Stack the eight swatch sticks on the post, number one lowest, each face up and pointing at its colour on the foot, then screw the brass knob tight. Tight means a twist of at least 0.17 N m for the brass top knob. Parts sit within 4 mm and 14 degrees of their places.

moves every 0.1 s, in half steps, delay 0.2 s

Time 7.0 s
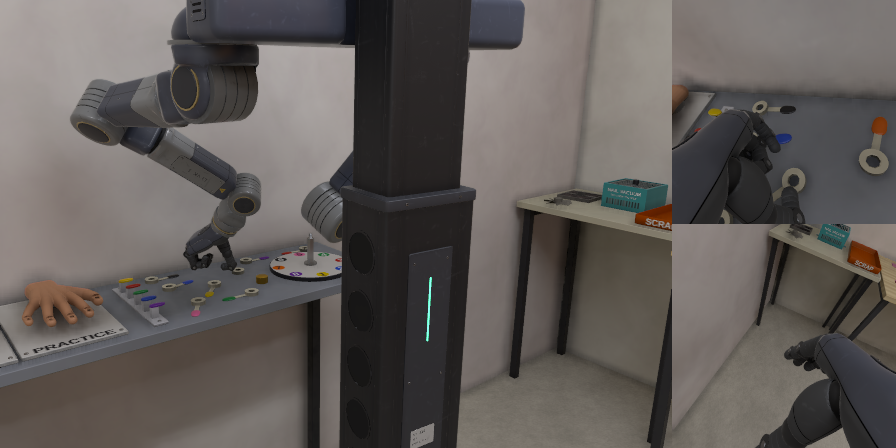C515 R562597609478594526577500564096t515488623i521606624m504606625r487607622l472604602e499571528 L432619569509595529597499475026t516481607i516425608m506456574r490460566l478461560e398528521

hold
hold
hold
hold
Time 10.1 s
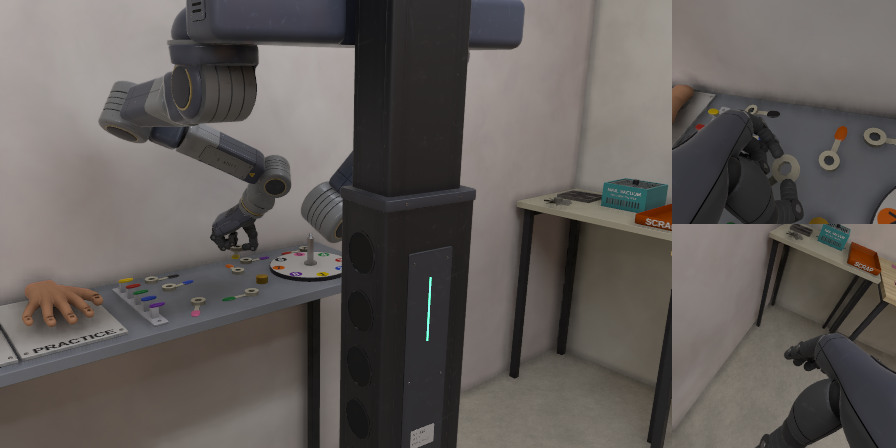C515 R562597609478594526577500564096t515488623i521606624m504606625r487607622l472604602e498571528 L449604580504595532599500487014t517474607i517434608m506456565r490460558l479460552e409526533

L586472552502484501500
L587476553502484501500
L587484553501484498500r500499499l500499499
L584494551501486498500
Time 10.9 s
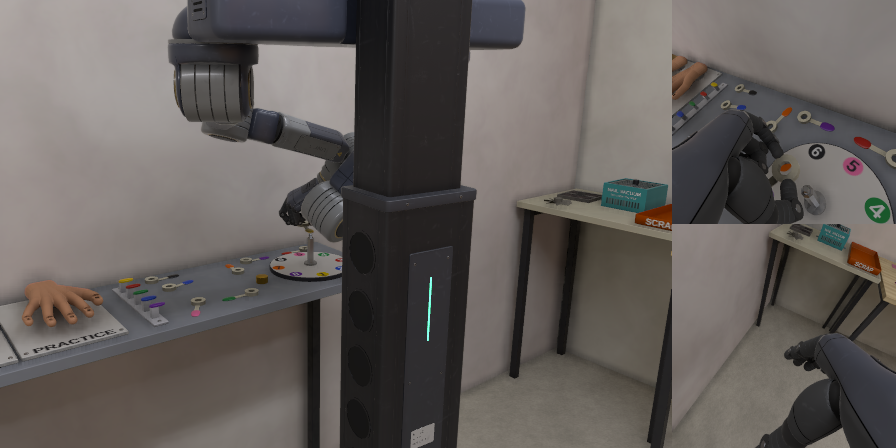C515 R562597609478594526577500564096t515488623i521606624m504606625r487607622l472604602e498571528 L483599601496595531599501511014t517474607i517434608m506455563r490458556l478458551e452529548

L502512501
hold
hold
hold
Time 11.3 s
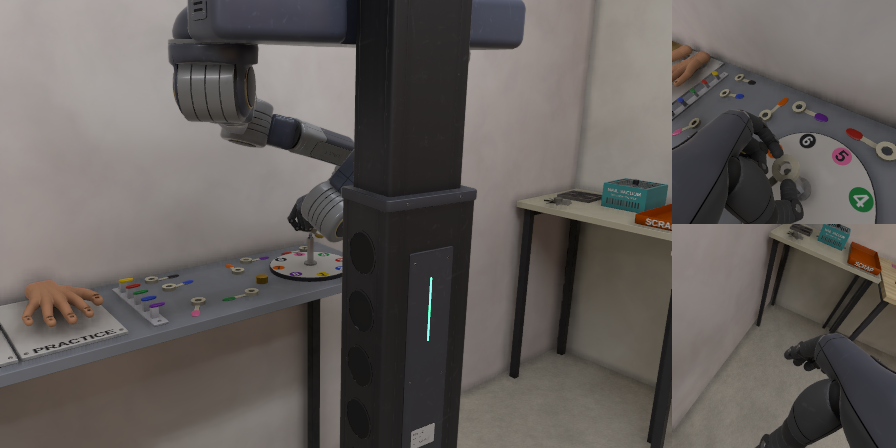C515 R562597609478594526577500564096t515488623i521606624m504606625r487607622l472604602e498571528 L485602602496595531599500514014t517474607i517434608m506455563r490458556l478458551e456531548

L498500496502502501500
L496504495500504500500
L496510495
L497514498
L499518497
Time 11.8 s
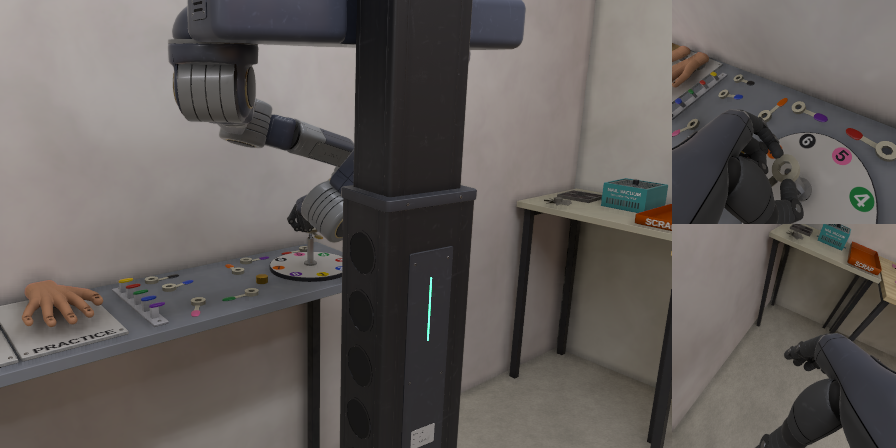C515 R562597609478594526577500564096t515488623i521606624m504606625r487607622l472604602e498571528 L485603602496595531599500513014t517474607i517434608m506455563r490458556l478458551e455531547

L501520498
L499520497
L499522497
L499524497
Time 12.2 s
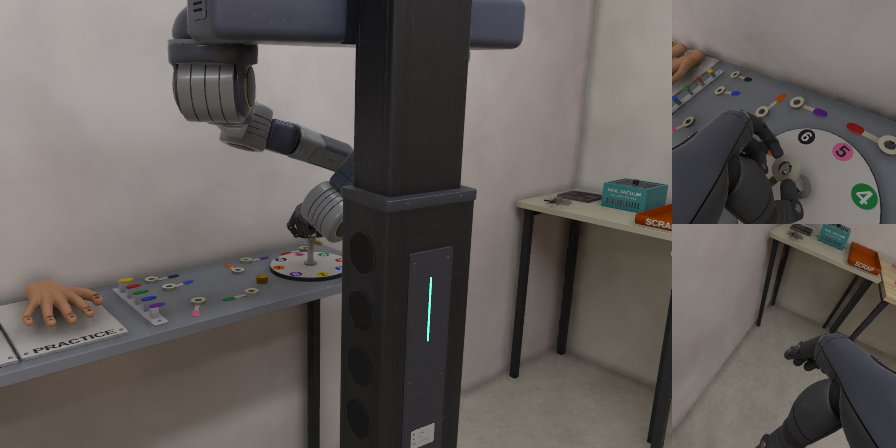C515 R562597609478594526577500564096t515488623i521606624m504606625r487607622l472604602e498571528 L485607602496595531599500513014t517474607i517434608m506455563r490458556l478458551e456533547

L498526499
L498536499
L499546497
L499542497
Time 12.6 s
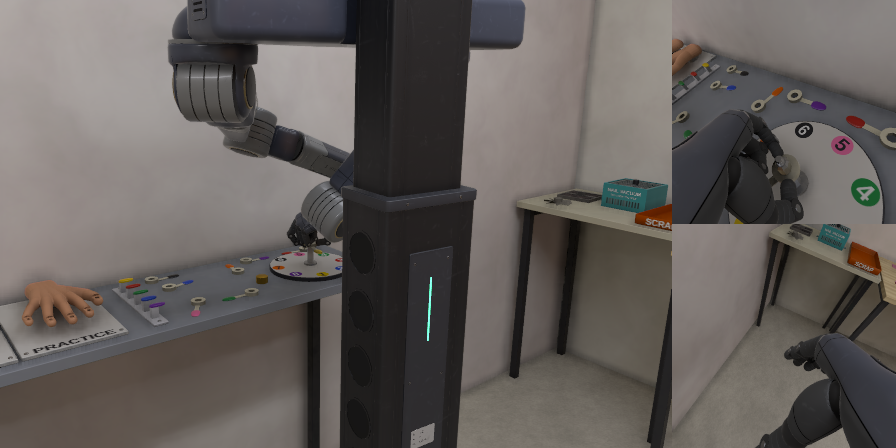C515 R562597609478594526577500564096t515488623i521606624m504606625r487607622l472604602e498571528 L485613602496595531599500513014t517474607i517434608m506455563r490458556l478458551e459537546

L499530497
L499514497
hold
hold
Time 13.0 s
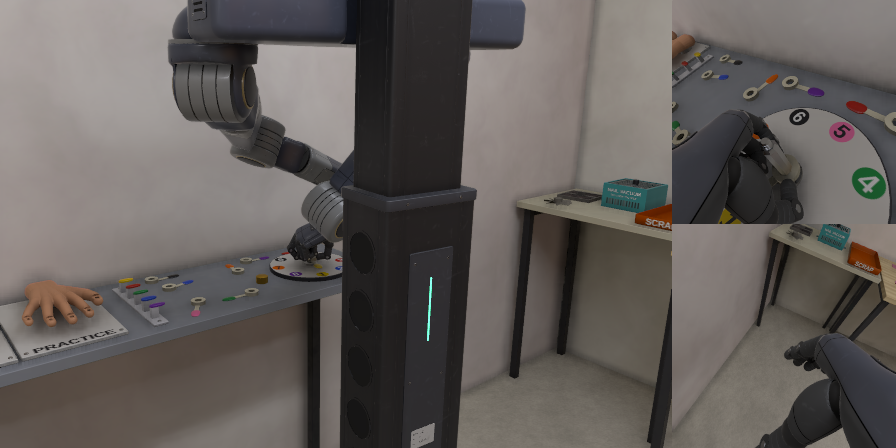C515 R562597609478594526577500564096t515488623i521606624m504606625r487607622l472604602e498571528 L485621602496595531599500512014t517474607i517434608m506455563r490458556l478458551e462540544

L498500499t500495498i501507497r500499500
Lt500498499i500502499
L499500497t500501500i500499500r500501500
L499498497t500502500i500498500r500501500
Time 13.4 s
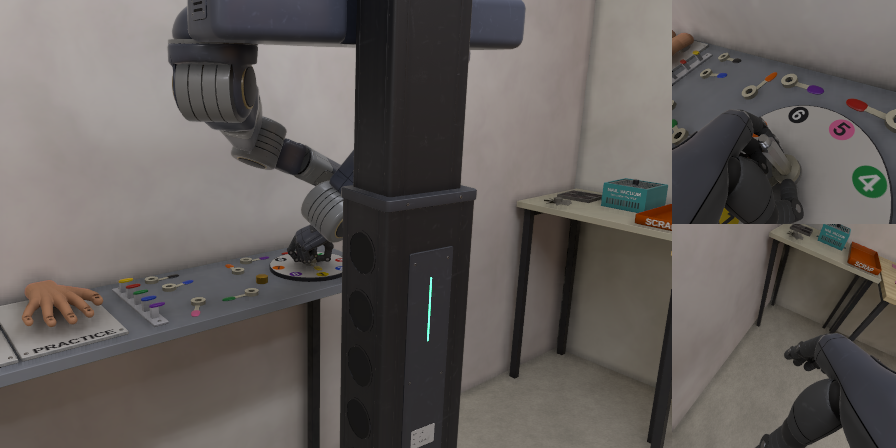C515 R562597609478594526577500564096t515488623i521606624m504606625r487607622l472604602e498571528 L485622602496595531599500512014t517474607i517434608m506455563r490458556l478458551e462540544

L499490497t499504501i499497500
L498478499t499505501i499496500
L498456499t499507500i499493500m500501505r500501502l500502503e477486509
L496438495502502501500t499504499m500502507r500501506l500501503
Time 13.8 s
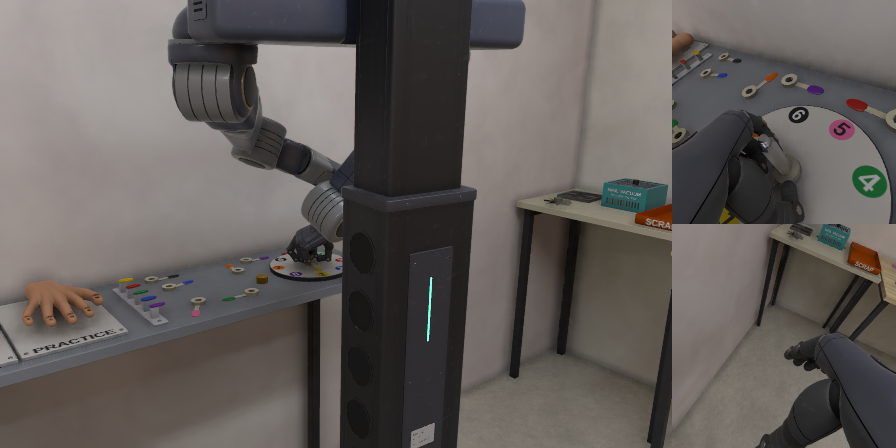C515 R562597609478594526577500564096t515488623i521606624m504606625r487607622l472604602e498571528 L485620602496595531599500512019t517477607i517431608m506455563r490458556l478458551e461539544

L485424490t500501499m500502508r500501505l501502506
L466424482500504500500m500500506l501501503
L439444468m500499504r500500502
L419470456500502500500m500499503r500500502l500500502
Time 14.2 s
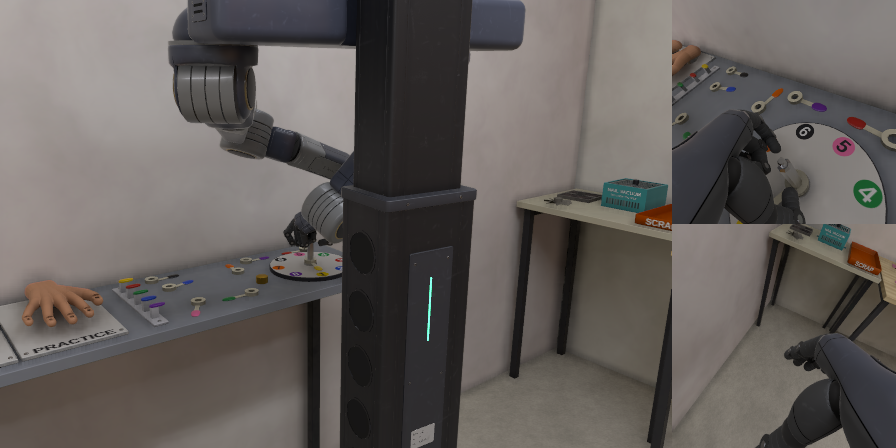C515 R562597609478594526577500564096t515488623i521606624m504606625r487607622l472604602e498571528 L483606601496595532599500511025t516481607i516425608m506458570r490460561l478460555e450532547

L410488450500504500500
L409496452500504500500r500500502
L412502451500504500500r500500502l500500502e406498460
L412506451r500500502
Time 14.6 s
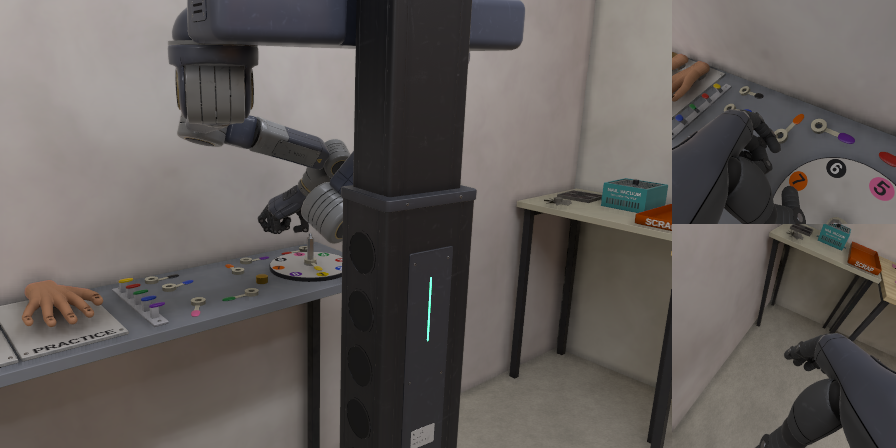C515 R562597609478594526577500564096t515488623i521606624m504606625r487607622l472604602e498571528 L465601592497595532600500508025t516481607i516425608m506457574r490460563l478460558e427529543

L412510451500502500500r500500502
L409512452499504502500l501501501
L411516453499504502500
L414518453500504500500
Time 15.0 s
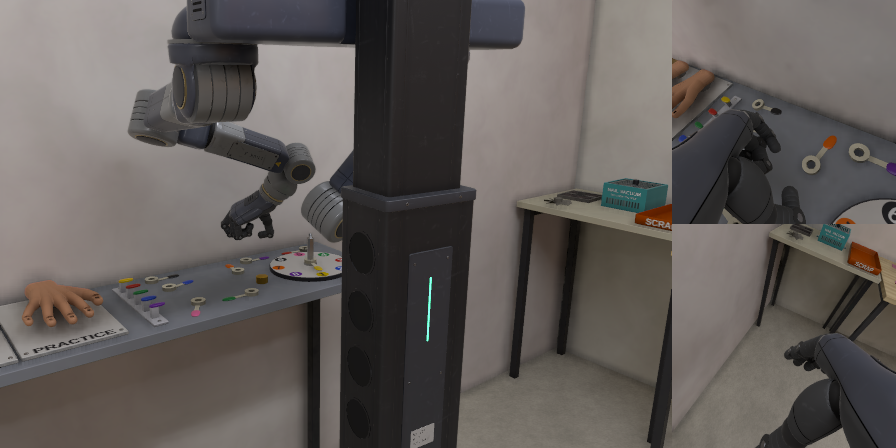C515 R562597609478594526577500564096t515488623i521606624m504606625r487607622l472604602e498571528 L445602582498594533600500506025t516481607i516425608m506457574r490460566l478460559e409527532

L414522453e437494432
L412526454500502500500
L417534455500504500500
L422540458
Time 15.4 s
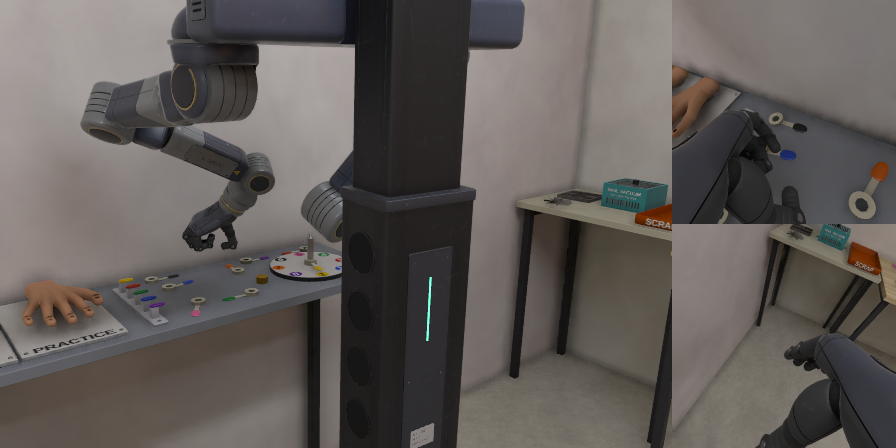C515 R562597609478594526577500564096t515488623i521606624m504606625r487607622l472604602e498571528 L426607572499595533600500503025t516481607i516425608m506457574r490460566l479461560e395525518

L437548464500504500500
L455550474
L476540486
L489528495501502503500
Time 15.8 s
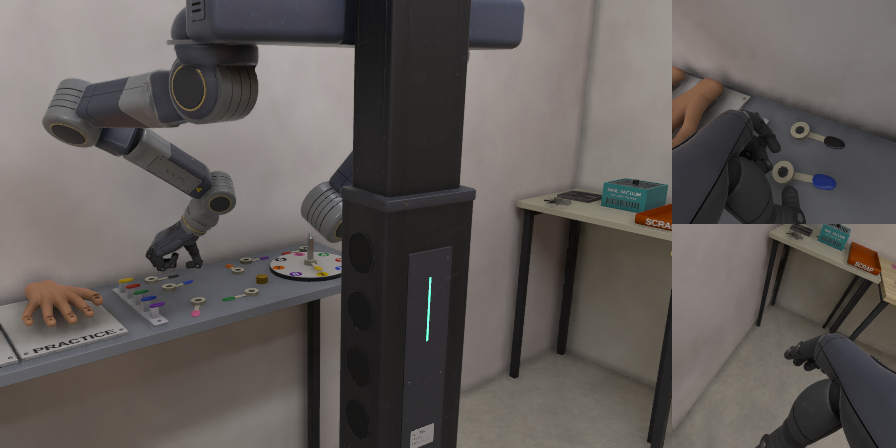C515 R562597609478594526577500564096t515488623i521606624m504606625r487607622l472604602e498571528 L410617564501595533600499500025t516481607i516425608m506457574r490460566l479461560e389525507

L498514499
L503504499500500500500
L501498498
hold
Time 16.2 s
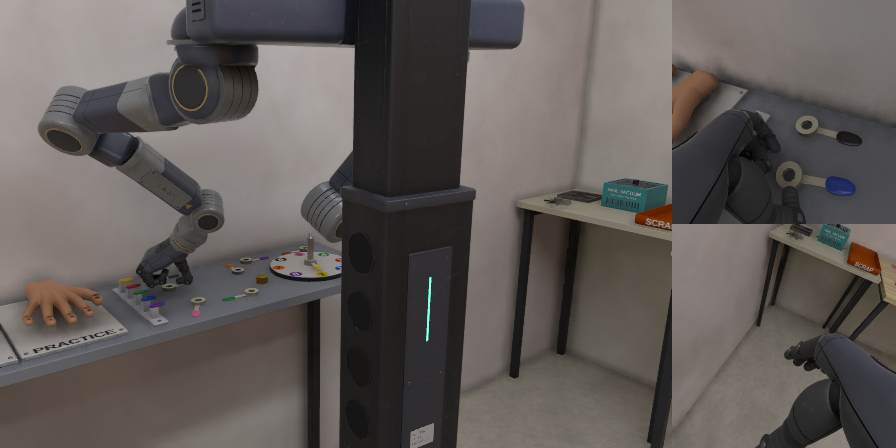C515 R562597609478594526577500564096t515488623i521606624m504606625r487607622l472604602e498571528 L408622563500594533600500499025t516481607i516425608m506457574r490460566l479461560e389527507

Lt500496500i500505500
L500506500i501505500
L500514500i501506500
L501516498i501506500
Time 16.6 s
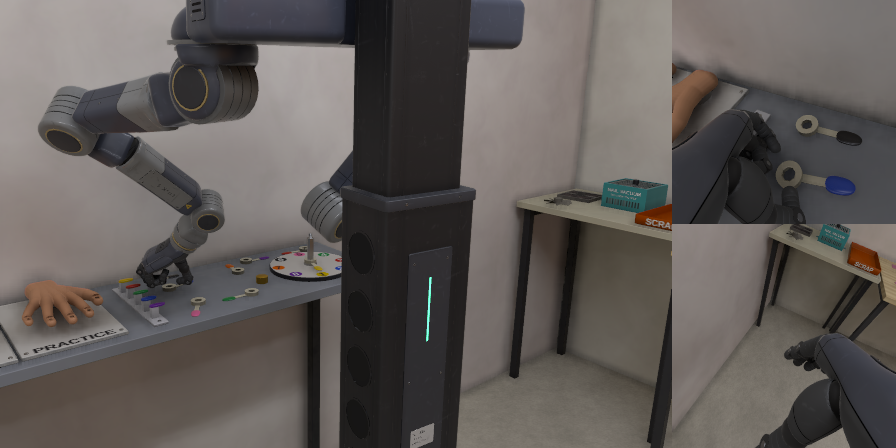C515 R562597609478594526577500564096t515488623i521606624m504606625r487607622l472604602e498571528 L408622563500594533600500499023t516479607i516427608m506457574r490460566l479461560e389528507

L501512498t500499500i500505500
L501506498t501497500i501505500
Lt501496500i501506500
Lt500499499i500502499l500500499
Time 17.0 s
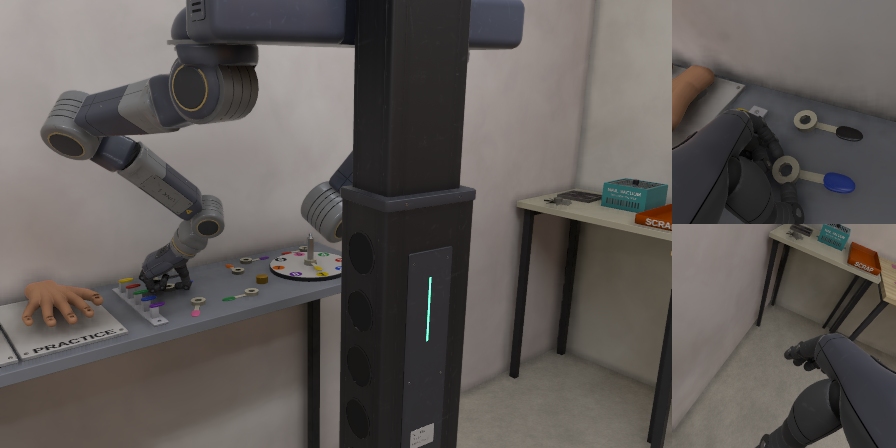C515 R562597609478594526577500564096t515488623i521606624m504606625r487607622l472604602e498571528 L408625563500594533600500499016t517476607i518434608m506457574r490460566l479461560e390529507

Lt500497498i501505497m500500498r500500498l500500498
Lt500493497i501507496m500500497r500500497l501500497
Lm500500497
L503490499t500492498i501509497m500500497r500500497l501500497
L504480501t500496498i501507497m500500497r500500497
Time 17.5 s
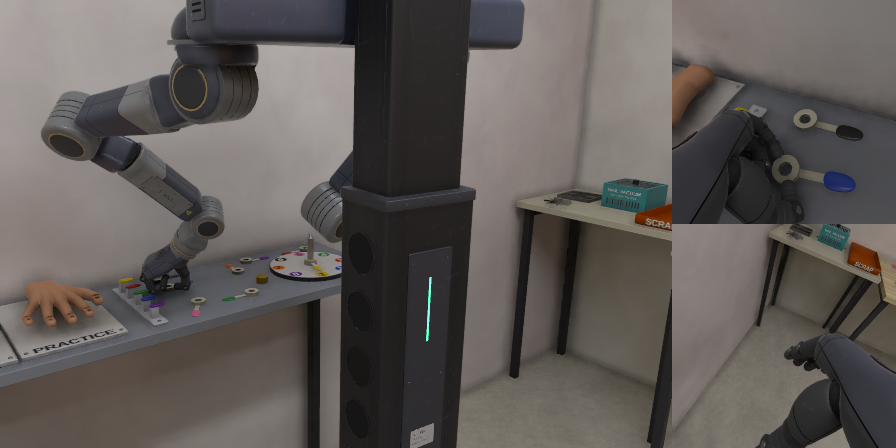C515 R562597609478594526577500564096t515488623i521606624m504606625r487607622l472604602e498571528 L408625563500594533600500499014t517474607i518435608m506456571r490460563l480461557e390529507

L511462505500508500500t500498499i501506498m500500497l500500497
L520446509500516500500m500500497r500500497
L536436518500524500500m500500497l500499498
L554438527500530500500r500499498
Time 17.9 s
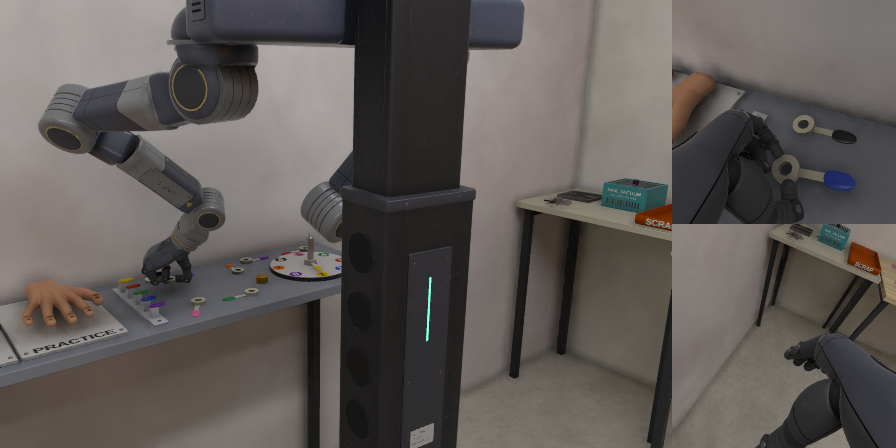C515 R562597609478594526577500564096t515488623i521606624m504606625r487607622l472604602e498571528 L410618564502594533600500493014t518474607i517435608m506456568r491460560l479461554e388524507

L567446534500534500500
L572452537500536500500e512476525
L573460538500538500500m500499499r499499499l500499499e515480527
L575466539500538500500e518474534
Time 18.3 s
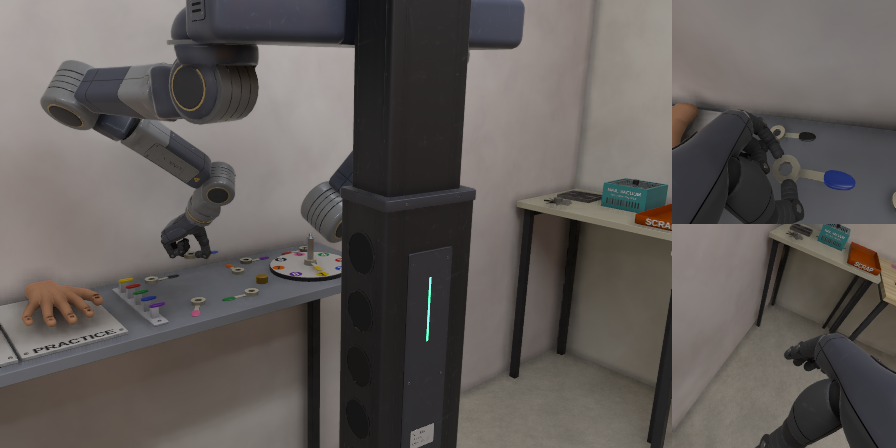C515 R562597609478594526577500564096t515488623i521606624m504606625r487607622l472604602e498571528 L423606571510595531595500469014t518474607i517435608m506456566r491459559l479460553e390516512

L578470539500538500500
L579474540501538498500
L578476542501536498500
L578480542502536501500
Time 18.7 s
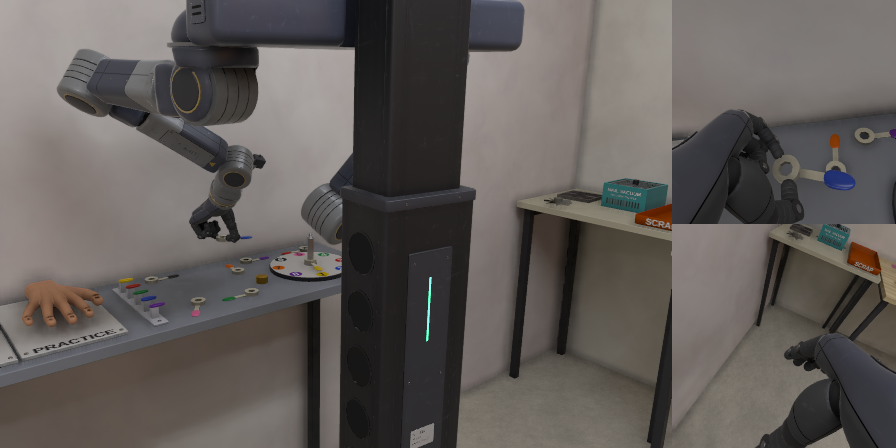C515 R562597609478594526577500564096t515488623i521606624m504606625r487607622l472604602e499572528 L441599580519595527582500443015t518474607i517435608m506455565r490459558l479459552e395511520

L581482541502538501500
L581486541501538498500
L580488543501536498500
L580492543500536500500t498498498r500499500
